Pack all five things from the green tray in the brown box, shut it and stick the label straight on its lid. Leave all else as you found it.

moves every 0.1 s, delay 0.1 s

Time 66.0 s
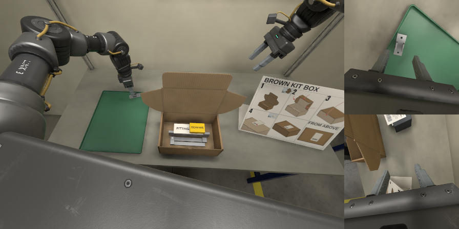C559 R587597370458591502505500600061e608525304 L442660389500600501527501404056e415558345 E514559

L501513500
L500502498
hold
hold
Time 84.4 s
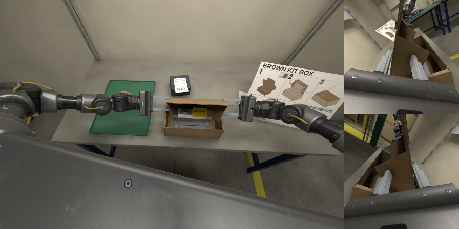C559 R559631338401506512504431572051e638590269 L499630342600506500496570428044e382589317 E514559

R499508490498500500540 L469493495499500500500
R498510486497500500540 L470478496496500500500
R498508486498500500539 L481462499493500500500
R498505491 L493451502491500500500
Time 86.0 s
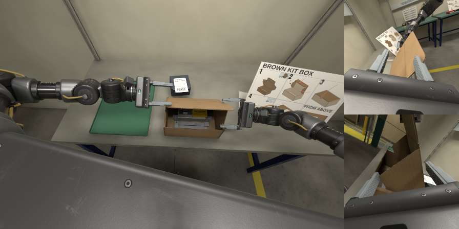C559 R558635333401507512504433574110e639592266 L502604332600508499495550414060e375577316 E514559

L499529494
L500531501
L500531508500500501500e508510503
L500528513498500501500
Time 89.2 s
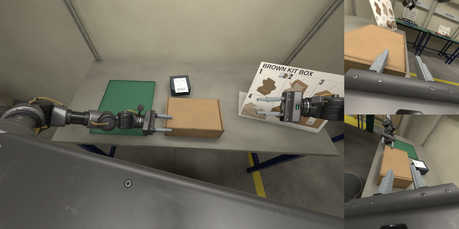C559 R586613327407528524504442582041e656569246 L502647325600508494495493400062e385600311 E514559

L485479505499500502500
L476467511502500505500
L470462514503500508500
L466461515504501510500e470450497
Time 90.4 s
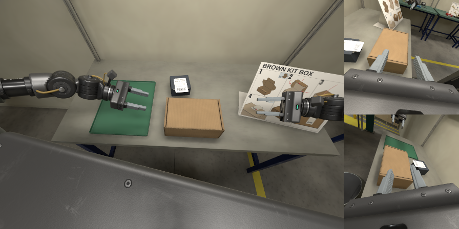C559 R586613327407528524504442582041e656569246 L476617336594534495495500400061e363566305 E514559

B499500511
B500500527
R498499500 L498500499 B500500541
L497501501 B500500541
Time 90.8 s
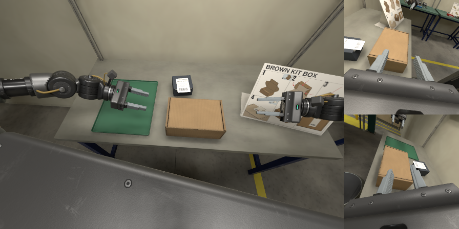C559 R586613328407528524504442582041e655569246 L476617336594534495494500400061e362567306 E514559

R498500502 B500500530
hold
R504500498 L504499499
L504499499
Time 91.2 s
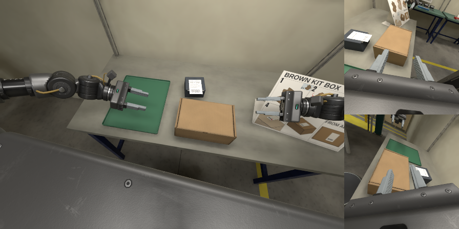C559 R586613328407528524504442582041e657569246 L476617336594534495495500400061e364566304 E514559

hold
hold
hold
hold
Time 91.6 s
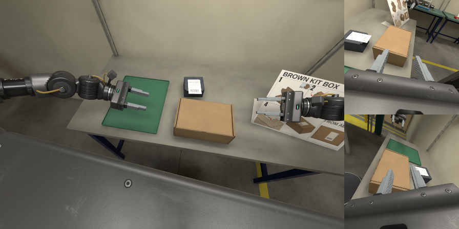C559 R586613328407528524504442582041e655569246 L476617336594534495495500400061e362567305 E514559

hold
hold
R487509517500502497513
R472518534500504493500
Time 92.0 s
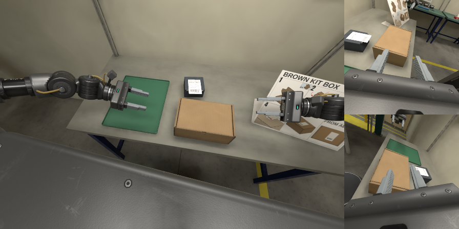C559 R586613327407528524504442582041e656569246 L476617336594534495495500400061e362567305 E514559

R463523543500505492500
R465523542500506492500
R466523541500506492500
R468523540500506491500
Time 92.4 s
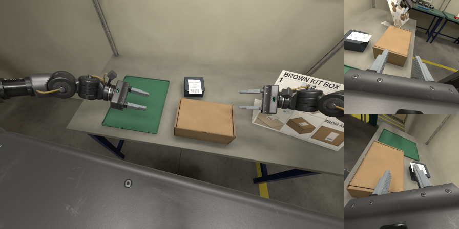C559 R574622343412537530503442581054e649575260 L476617336594534495495500400061e363566305 E514559

R467523541500505491500
R467522541500505491500
R465523542500506492500
R466523541500506492500e463506537
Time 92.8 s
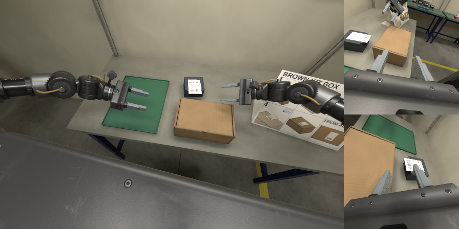C559 R560631360419547536502442581054e637579278 L476617336594534495495500400061e362567305 E514559

R467523541500506491500e459504537
R470520539501506491500e458503534
R480514524
R492505509
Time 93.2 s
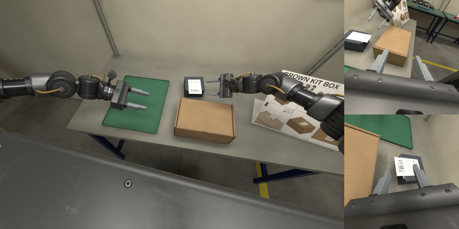C559 R546640377428556542502441581054e620581293 L476617336594534495495500400061e363566305 E514559

hold
hold
hold
hold
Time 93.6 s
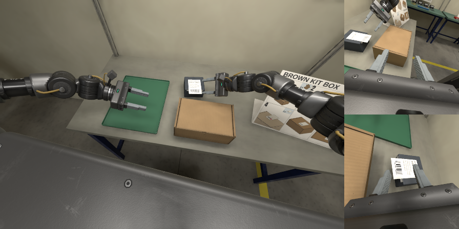C559 R544642380430557543502441581054e618582295 L476617336594534495495500400061e362567305 E514559

R496513502
R494524504
R493527506
R493522510
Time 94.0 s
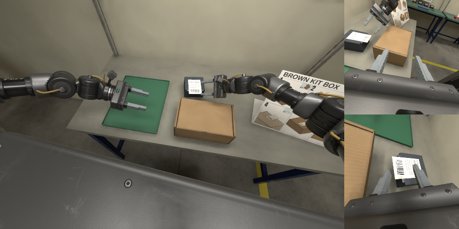C559 R543647380430557543502441581054e615585295 L476617336594534495495500400061e363567305 E514559

R492521512
R492517513
R493513511
R495508508
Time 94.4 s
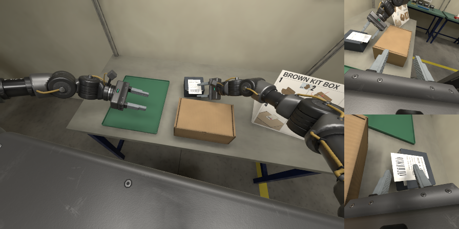C559 R540656385430557543502441581054e605589299 L476617336594534495495500400061e363567305 E514559

R498501504
R500494502
R501490501
R501489502
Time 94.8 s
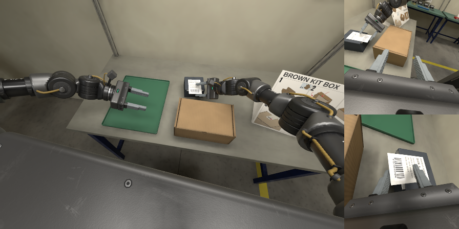C559 R539657387430557543502441581054e601589301 L476617336594534495495500400061e363567305 E514559

R501489503
R500490504
R500494503
hold
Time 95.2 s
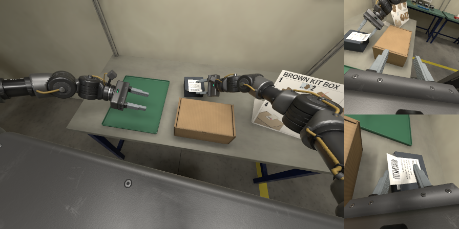C559 R539652389430557543502441581054e602587301 L476617336594534495495500400061e363567305 E514559

hold
R500500500500500500460
R499500499500500500460
R500500499500500500460
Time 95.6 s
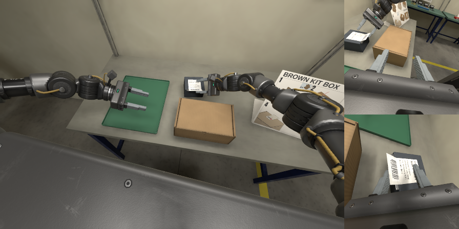C559 R539652389430557543502441581054e602586301 L476617336594534495495500400061e363567305 E514559

R500500500500500500460
R501500500500500500469
R500500500
hold
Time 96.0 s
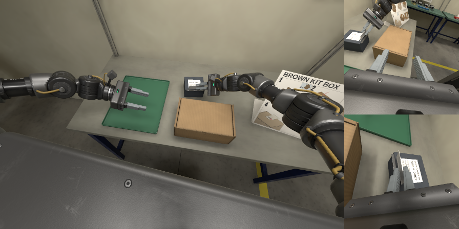C559 R539652389430557543502441581010e602587301 L476617336594534495495500400061e363567305 E514559

hold
hold
hold
hold
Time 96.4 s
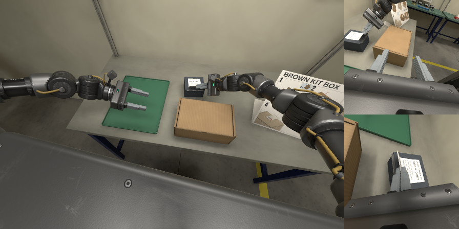C559 R539652389430557543502441581000e602586301 L476617336594534495495500400061e363567305 E514559

hold
hold
hold
hold
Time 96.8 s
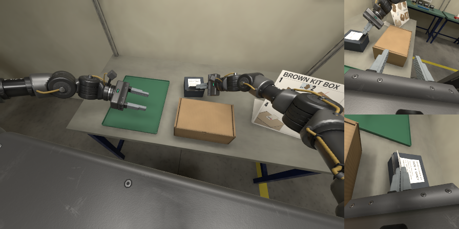C559 R539652389430557543502441581000e602586301 L476617336594534495495500400061e363567305 E514559

R500493500
R500485500
R500479499
R501476499
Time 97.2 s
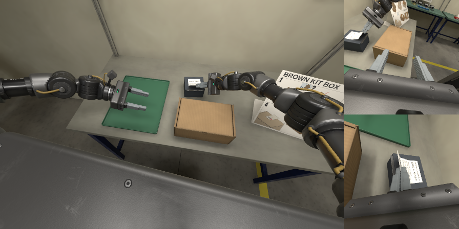C559 R539650389430557543502441581000e603585301 L476617336594534495495500400061e363567305 E514559

R501471500
R500465500
R500461500
R499463500e511477501
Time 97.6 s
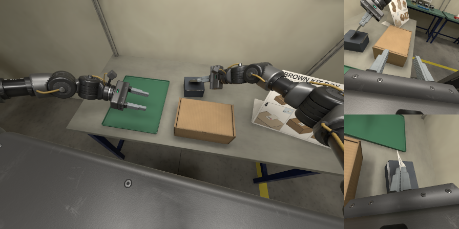C559 R539637389430557543502441581000e609579301 L476617336594534495495500400061e363567305 E514559

R500476500
hold
hold
hold
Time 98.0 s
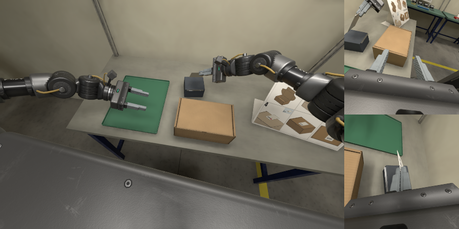C559 R539626389430557543502441581000e612573302 L476617336594534495495500400061e363567305 E514559

hold
R502499480502501500500 L520507505501501506460
R505498460504503500500 L540514511501503512460
R510499451504505500500 L552516514501503514460
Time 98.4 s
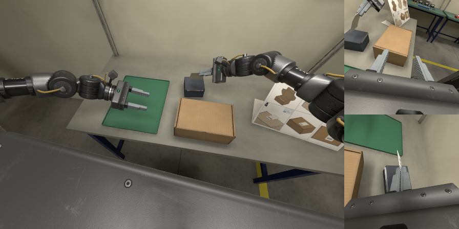C559 R539626386430557544502440580000e615574300 L479618337593537495494500400061e365567308 E514559

R511499450504504500500 L553516515502503515460
R508498451504504500500 L550517515502503515466e555500546
R505498451504504500500 L546517514502503515500e559496543
R505498451504504500500 L546517514502503514500e564494539
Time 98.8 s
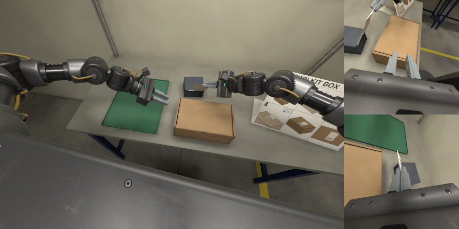C559 R542626365434554552507436576000e630579284 L500625343583555491489501401021e385570328 E514559

R506499451504504500500 L547516514502503514500
R508499451504504500500e522505466 L549516514502503515500
R508499455504503500500 L546515513502502514500
R504499472503502500500 L529509508501501509500
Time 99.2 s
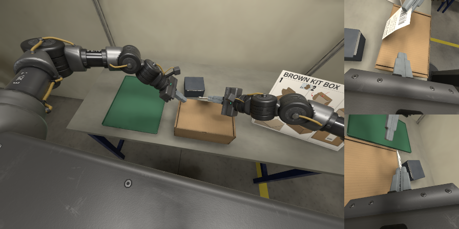C559 R545625344438551559511431572000e642582269 L521633349569571489484500401000e414568342 E514559

hold
R497499499
R496499501
hold
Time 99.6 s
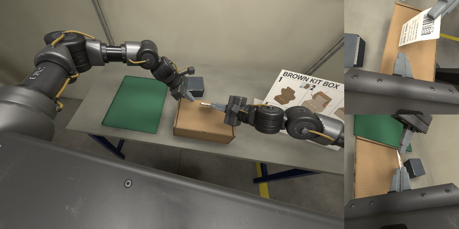C559 R546625337439550562513429569000e644583264 L528635351563577489483500401000e425566345 E514559

hold
R503501500 L503499500
R502500500
R500500500 L500500500
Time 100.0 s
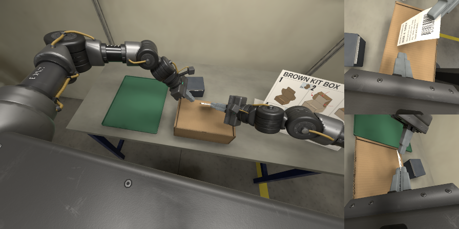C559 R546625337439550562513429569000e644583264 L528635351563577489483500401000e425566345 E514559

hold
hold
hold
R500509500
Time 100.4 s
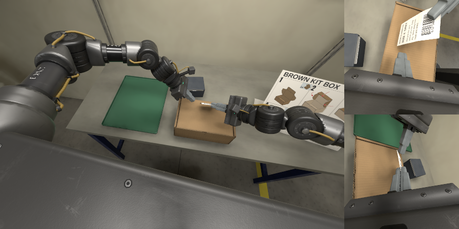C559 R546625337439550562513429569000e645583264 L528635351563576489483500401000e426566345 E514559

R498517499
R497520496
R497518492
R498517489
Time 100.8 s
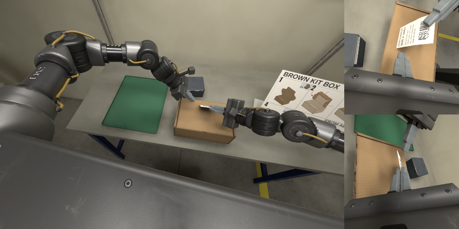C559 R546629337439550562513429570000e643587263 L528635351563577489483500401000e425566345 E514559

R498516488 L502500499
R498517488 L513505497
R498518490 L525511495
R500518494 L531515495
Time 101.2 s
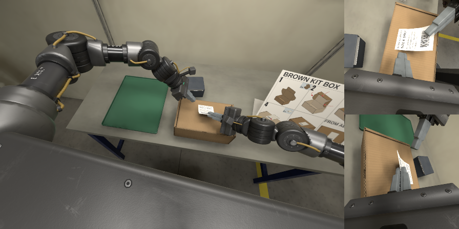C559 R545638332439550562512429569000e643592259 L530635351563576489483500401000e427567345 E514559

R500515497 L532515495
R500509498 L529516495
L524517495e527509498
L514518497
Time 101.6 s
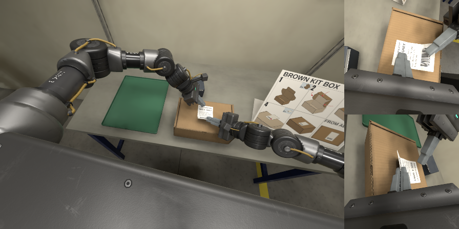C559 R544644330439550562513429570000e641596256 L542641348563577488483500402000e440572345 E514559

R499499500500500500515 L505518499
L500513500
hold
L499505500500500501500
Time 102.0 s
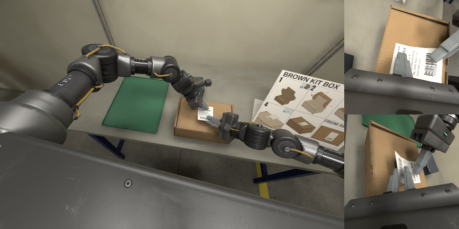C559 R544644330439550562513429569015e641596257 L547648348564576489482500402000e445576344 E514559

R501501499
R499500492
R498498483500500500535e504499492
R501495477
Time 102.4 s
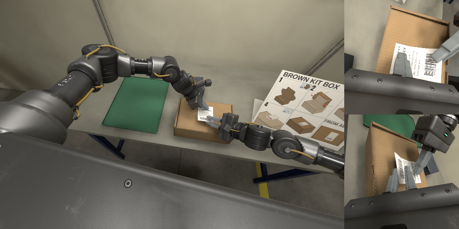C559 R544644330439550562513429569015e642596256 L547648348564576489482500402000e445576344 E514559

R508491476
R523483480
R537473486
R545469489
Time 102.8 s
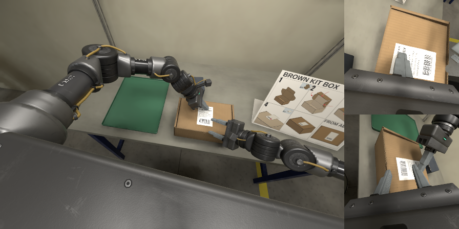C559 R548640319439550562513429569050e647592248 L547648348564576489482500402000e445576344 E514559

R547469489 L500504500
R547469489 L500496500
R543471490 L499489497
R526481494 L497488483
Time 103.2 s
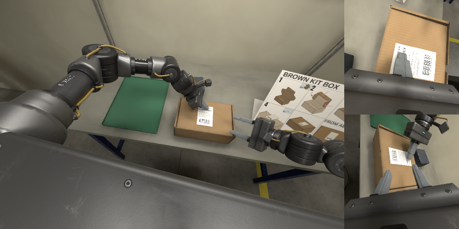C559 R567626314439550562513429569050e657575233 L547648347563577488482500402000e445575344 E514559

R509492497 L493495469
L494508475
L497517490
L500514499
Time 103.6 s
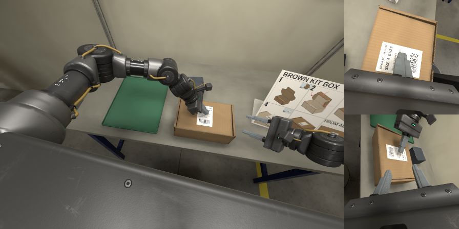C559 R574621312439550562513429569050e659568226 L545645339563577489482500402000e441576344 E514559

L501506501
L501502499500500500510
R500499499 L500501499500500500505
hold
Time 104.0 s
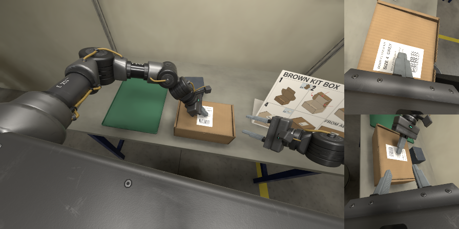C559 R574621312439550562513429569050e659569226 L545648338563577489483500401000e441578343 E514559

L500501501
hold
L501497500
L503491500
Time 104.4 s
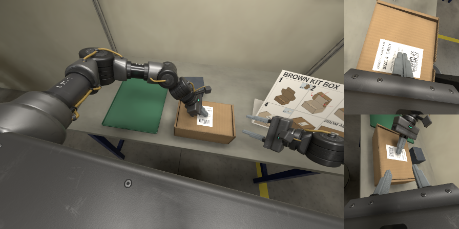C559 R574621312439550562513429569050e659568226 L545648338563577489483500402000e442578343 E514559

L502488492
L497492475
L494502469
L496513482
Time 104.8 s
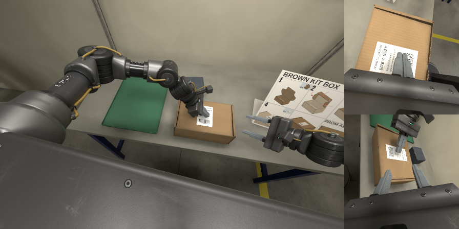C559 R574621312439550562513429569050e659568226 L546645336563577489483500402000e441577343 E514559

L498517495
L500511500
hold
hold
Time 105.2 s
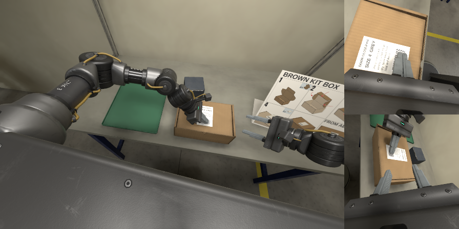C559 R574621312439550562513429569050e659568226 L545649329564576489483500402000e440581342 E514559

L492488502500501501540
L483472504500501501540e483476507
L473462506500500500540e472470507
L463464506500500500540e463472504
